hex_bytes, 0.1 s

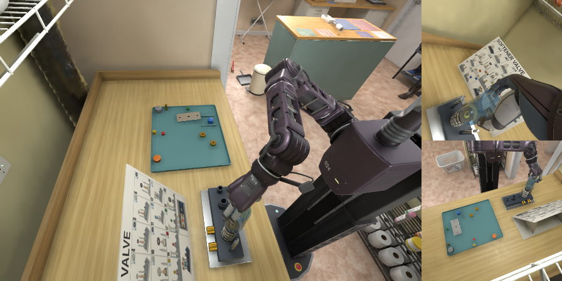R 115 479 186, 0 100 0, -80 0 -60, 48, tips 13 8 105, 20 68 105, 5 69 105, -9 36 47, -18 35 43. Base. Camera 723, 7 76 65, 100 -9 0

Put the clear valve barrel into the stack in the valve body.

80380187680080080097C800800800800800800800800800800800800800800800800800800
